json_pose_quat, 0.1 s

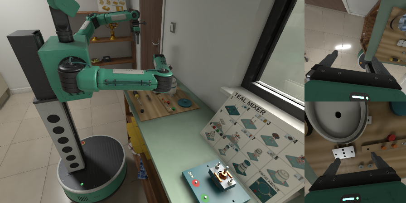R 590 5 83, 0 -1 -100, 1 -100 1, 100. L 553 459 313, 0 0 -100, 0 -100 0, 110. Base. Camera 183 -943 647, 30 77 -57, 94 -35 3
{"right": {"position": [0.590, 0.005, 0.083], "rotation": [0.003, 1.000, 0.003, -0.002], "gripper": 0.100}, "left": {"position": [0.553, 0.459, 0.313], "rotation": [0.001, 1.000, 0.000, -0.001], "gripper": 0.110}, "base": [0.000, 0.000, 0.000]}

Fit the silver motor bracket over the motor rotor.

{"right": {"position": [0.590, 0.045, 0.071], "rotation": [-0.002, 1.000, 0.003, 0.002], "gripper": 0.101}, "left": {"rotation": [0.000, 1.000, 0.000, 0.000]}}
